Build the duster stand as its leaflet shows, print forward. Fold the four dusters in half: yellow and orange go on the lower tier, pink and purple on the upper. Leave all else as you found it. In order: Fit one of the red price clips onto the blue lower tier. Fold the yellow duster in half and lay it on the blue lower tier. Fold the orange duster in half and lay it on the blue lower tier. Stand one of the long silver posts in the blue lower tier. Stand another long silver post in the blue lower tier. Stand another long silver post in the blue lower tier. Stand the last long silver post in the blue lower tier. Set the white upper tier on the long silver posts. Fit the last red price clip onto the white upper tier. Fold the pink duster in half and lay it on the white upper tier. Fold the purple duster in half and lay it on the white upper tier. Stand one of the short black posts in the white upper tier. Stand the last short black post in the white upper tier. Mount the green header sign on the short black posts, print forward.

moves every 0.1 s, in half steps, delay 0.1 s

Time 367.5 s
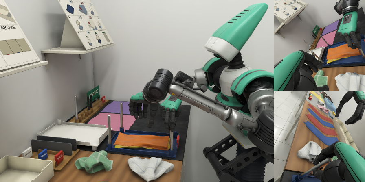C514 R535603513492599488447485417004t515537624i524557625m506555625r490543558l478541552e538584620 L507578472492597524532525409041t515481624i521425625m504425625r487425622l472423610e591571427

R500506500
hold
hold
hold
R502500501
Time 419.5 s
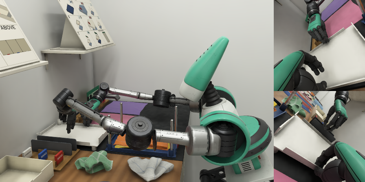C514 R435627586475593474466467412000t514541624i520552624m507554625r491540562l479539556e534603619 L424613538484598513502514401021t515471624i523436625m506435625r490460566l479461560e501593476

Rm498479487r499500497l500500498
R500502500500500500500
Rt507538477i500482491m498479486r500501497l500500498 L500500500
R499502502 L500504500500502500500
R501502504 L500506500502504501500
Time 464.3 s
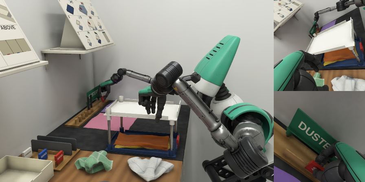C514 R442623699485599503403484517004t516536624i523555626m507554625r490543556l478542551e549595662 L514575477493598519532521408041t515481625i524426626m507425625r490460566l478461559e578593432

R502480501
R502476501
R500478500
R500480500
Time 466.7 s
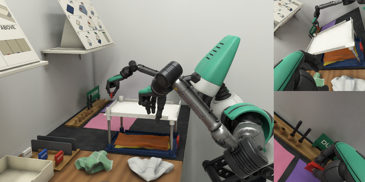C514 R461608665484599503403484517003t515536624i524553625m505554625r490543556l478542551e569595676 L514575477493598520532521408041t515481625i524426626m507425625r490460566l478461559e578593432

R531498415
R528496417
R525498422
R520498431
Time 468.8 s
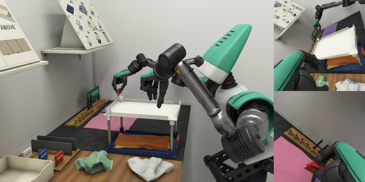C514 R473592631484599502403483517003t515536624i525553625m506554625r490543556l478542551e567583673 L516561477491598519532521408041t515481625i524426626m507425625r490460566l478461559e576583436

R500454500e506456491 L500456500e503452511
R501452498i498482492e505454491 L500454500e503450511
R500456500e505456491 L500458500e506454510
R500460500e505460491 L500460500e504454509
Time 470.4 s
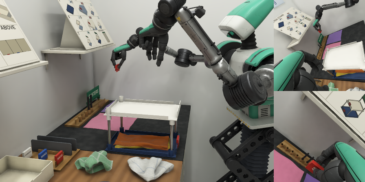C514 R472557631484599503403483516003t515537624i521555626m503553625r490543556l478542551e570551664 L515526477492598520532521408041t515481625i524426626m507425625r490460566l478461559e578545446

R498486499500500500500e499492489 L498486499e499484510
R498498499e496504491 L496498499e494496507
L498502499499500498500
hold
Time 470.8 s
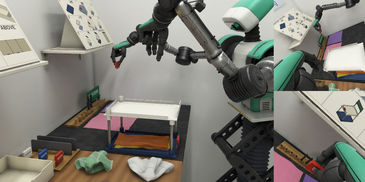C514 R472555631484599503403484516003t515537624i521555626m503553625r490543556l478542551e571549662 L514523477492598520532521408041t515481625i524426626m507425625r490460566l478461559e578542448

R500494500500500500500 L502494501500500500500
Rt501532484
R505496497
R510500492
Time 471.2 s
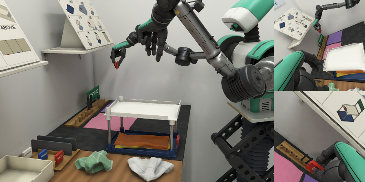C514 R471555631484599503403484516003t515537624i521555626m503553625r490543556l478542551e570549662 L514523477493598520532521408041t515481625i524426626m507425625r490460566l478461559e577542448

R517502484
R523502477
R529500468
R537502460
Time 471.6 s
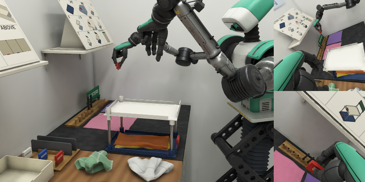C514 R474555628484599503403484516003t514537624i521555626m503553625r490543556l478542551e571550663 L514523477493598520532521408041t515481625i524426626m507425625r490460566l478461559e577542448

R544506452
R550508443t500532484
R554508438
R557510434
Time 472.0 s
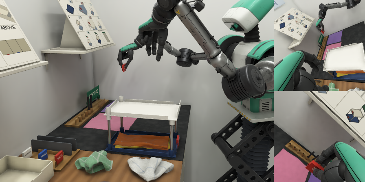C514 R483557619484599503403484516003t514537624i521555626m503553625r490543556l478542551e572551664 L514523477493598520532521408041t515481625i524426626m507425625r490460566l478461559e577542448

R555510434
R555510434
R553510433e485504486
R553510433e482500483
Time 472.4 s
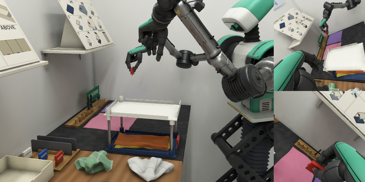C514 R495559605484599503403484516003t514537624i521555626m503554625r490543556l478542551e571553662 L514522477493598520532521408041t515481625i524426626m507425625r490460566l478461559e577542448

R553510433e478506475
R551510433e475510469
R551512433e472510464 L500500500
R551512433e472498466
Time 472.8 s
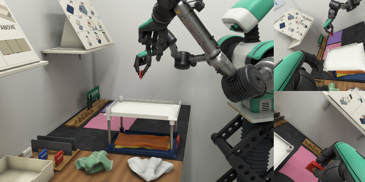C514 R506561591484599503403484516003t514537624i521555626m503554625r490543556l478542551e567555657 L514522477493598520532521408041t515481625i524426626m507425625r490460566l478461559e577542448

R550512430e471480468
R550510430e469466467
R550510430e468458465
R548512428e466452456
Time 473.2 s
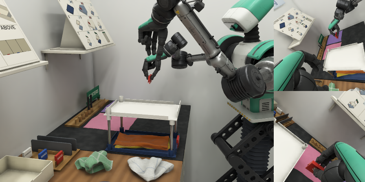C514 R516564577484599503403484516003t514537624i521555626m503554625r490543556l478542551e561551650 L514522477493598520532521408041t515481625i524426626m507425625r490460566l478461559e577542448

R545510423t499532484i498480490e466442450
R544510421500500500500e468434442
R544510421e471434430
R544510421i497483492e476432425
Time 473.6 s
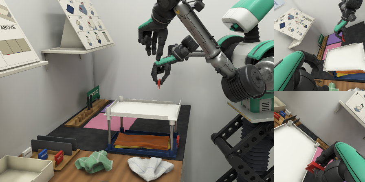C514 R526567561484599503403484516003t512536624i522553625m503554625r490543556l478542551e554540639 L514523477493598520532521408041t515481625i524426626m507425625r490460566l478461559e577542448

R545512425e483436423
R544514429t503533484i495486493m501482490e490436427
R542516437498500499500t506533484i494491495e497448427
R537518448e501460436
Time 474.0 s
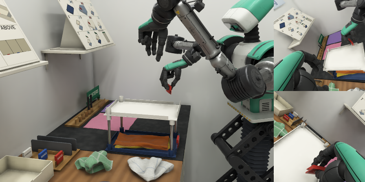C514 R536569546485599503403484516001t507536623i525549624m505557626r490543556l478542551e551527624 L514523477493598520532521408041t515481625i524426626m507425625r490460566l478461559e577542448

R531520461t512531486i499489495e503468449
R526524474t513530486i497491496e506472462
R520524480t514531486i496492496e505476472
R516522488e507480475
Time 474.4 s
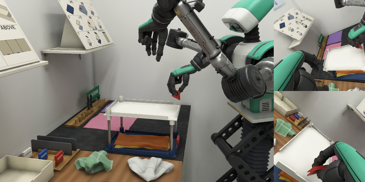C514 R542574537485599503403484517000t505538622i525547623m509557626r490543556l478542551e551519613 L514523476493598520532521408041t515481625i524426626m507425625r490460566l478461559e577542448

R510516492t515531486m495479488e504488485
R505508497
Rt516531485i496490495m496479487
hold
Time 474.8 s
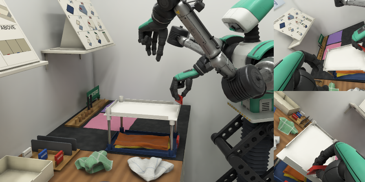C514 R545577535485599503403485517000t507538623i524549624m509557626r490543556l478542551e552516609 L514523476493598520532521408041t515481625i524426626m507425625r490460566l478461559e577542448

Rt516532485i497487494
Ri498484492m499480488
R500500500499504502500e503488495
R500500500499508502500e507480488
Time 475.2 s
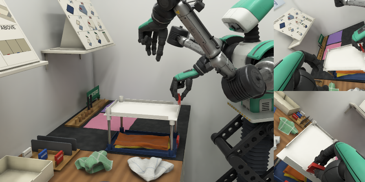C514 R545577535485599502403485517002t511537624i527552625m506555625r490543556l478542551e552516609 L514523477493598520532521408041t515481625i524426626m507425625r490460566l478461559e577542448

R501498498498512501500e506484485
R501498498498516501500t513534483i491485492e507484481
R499496498498520501500e511476474
R501500498498524501500t514534483i492484492e514470473
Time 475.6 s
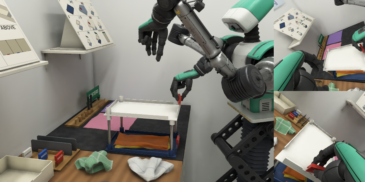C514 R545577534484599502404484525002t512536624i528551624m506555625r490543556l478542551e553513606 L514522477493598520532521408041t515481625i524426626m507425625r490460566l478461559e577542448

R501500498496524501500e518466472
R501500498496524501500e515474473
R501498498496524501500t513535482i497482491m499484490
R501496498495524503500m499486492e494520482
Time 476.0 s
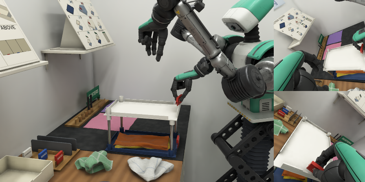C514 R545578534484599503410484541003t516535624i521555626m506552624r490543556l478542551e557507601 L514523477493598520532521408041t515481625i524426626m507425625r490460566l478461559e577542448

R501500498498524501500t500533483i497479490m500492495e485540486
R501500498498522501500t495533484i491477489m500495498e486544484
R499500498498518501500t493533484m499496498
R501500498498516501500
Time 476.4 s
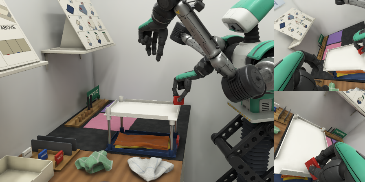C514 R545577533484599503419485556000t528537623i524555626m507546621r490543556l478542551e555513597 L514523477493598520532521408041t515481625i524426626m507425625r490460566l478461559e577542448

R501498498498512501500t491531485
R502498501498508501500
Rt491531484i494477488m500493496
R500500500
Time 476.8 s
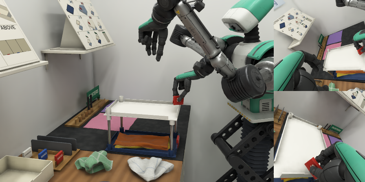C514 R545577533483598503424485563000t526538624i525556626m505549623r490543556l478542551e554515596 L514523477493598520532521408041t515481625i524426626m507425625r490460566l478461559e577542448

Rt491531484
hold
Rt489527487i496481491m501495497
R499500502500498500500t487523490i497483493m501497499
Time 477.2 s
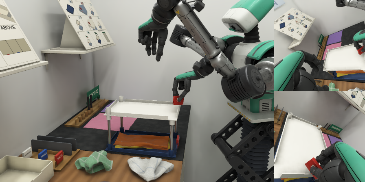C514 R545577533483598503424485564000t525538624i523556626m505549623r490543556l478542551e554515595 L514523477493598520532521408041t515481625i524426626m507425625r490460566l478461559e577542448

R498500501502494499500t485520492i497484494m501499500
R497498503502490499500t486519492i496486494
R497498503502488501500t491519492i496489495m499493496
R495498503502486501500t503516494i498492496m498489494e502484515
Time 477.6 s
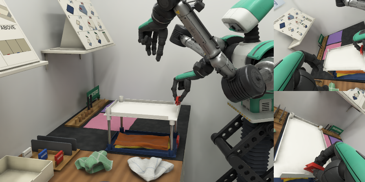C514 R544578533483599503422485560003t509537624i523552625m508557627r490543556l478542551e554514596 L514523477493598520532521408041t515481625i524426626m507425625r490460566l478461559e577542448

R493498502502482499500t510513497i500495498m498487494e509470513
R493498504502480499500t512512497m498486493e510468517
R495500505503478497500i499496499m499487494
R492500506505476497500t510515496i498495498m499489495
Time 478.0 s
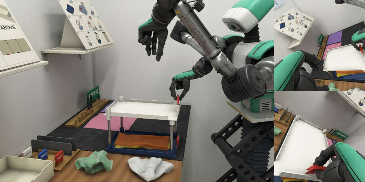C514 R543577534483599503415484550002t507536623i524550624m507556626r490543556l478542551e556510599 L514523477493598520532521408041t515481625i524426626m507425625r490460566l478461559e577542448

R490498506504476499500m499491495
R490498506502476499500
R493498504502478499500t509516495i498493497
R495498505502480499500
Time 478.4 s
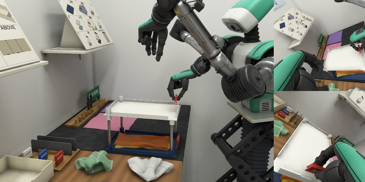C514 R541577535484599503407484534003t510536624i523552625m507555626r490543556l478542551e555508604 L514523477493598520532521408041t515481625i524426626m507425625r490460566l478461559e577542448

R495498503502482499500
R495500503502484499500
R496500501502488499500t510516495
R498500501500492500500e504490507
